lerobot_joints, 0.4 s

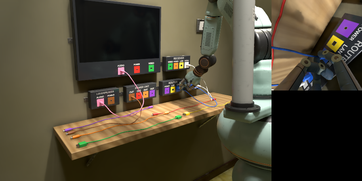R joints 27 39 123 -39 -31 16, 510 -185 892, 66 0 -75, 75 -1 66, 18, tips 0 28 102, 9 6 147, -10 6 148. Torso joints 312. Base. Camera -368 763 1171, 81 -54 -22, -56 -83 -1
{"j1.pos": 26.9, "j2.pos": 38.7, "j3.pos": 123.3, "j4.pos": -39.1, "j5.pos": -30.9, "j6.pos": 16.1, "grip.pos": 13, "thumb_x.pos": 0.0, "thumb_y.pos": 28.4, "thumb_z.pos": 101.8, "index_x.pos": 9.2, "index_y.pos": 6.1, "index_z.pos": 147.3, "middle_x.pos": -10.0, "middle_y.pos": 5.7, "middle_z.pos": 147.9, "t1.pos": 311.9, "forward.pos": 0.0, "left.pos": 0.0, "turn_left.pos": 0.0}

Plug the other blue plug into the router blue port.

{"j1.pos": 27.5, "j2.pos": 38.7, "j3.pos": 124.5, "j4.pos": -38.4, "j5.pos": -32.6, "j6.pos": 14.6, "grip.pos": 8, "thumb_x.pos": 0.0, "thumb_y.pos": 28.6, "thumb_z.pos": 102.0, "index_x.pos": 6.3, "index_y.pos": -3.4, "index_z.pos": 142.7, "middle_x.pos": -5.2, "middle_y.pos": -2.7, "middle_z.pos": 142.1, "t1.pos": 312.0, "forward.pos": 0.2, "left.pos": 0.0, "turn_left.pos": 0.0}
